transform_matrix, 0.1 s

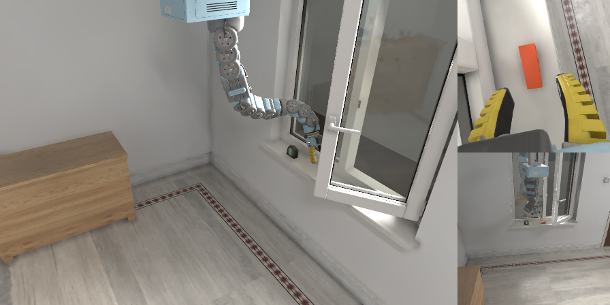R 570 -246 91, -2 -47 -88, -100 6 -1, 58. Base. Camera -834 -1276 1104, 52 69 -50, 80 -60 1
matrix: -0.059 -0.998 -0.020 0.570 -0.881 0.061 -0.469 -0.246 0.469 -0.010 -0.883 0.091; gripper: 0.058
base: 0.000 0.000 0.000

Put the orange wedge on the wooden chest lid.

matrix: -0.054 -0.998 -0.018 0.570 -0.881 0.056 -0.469 -0.249 0.469 -0.010 -0.883 0.087
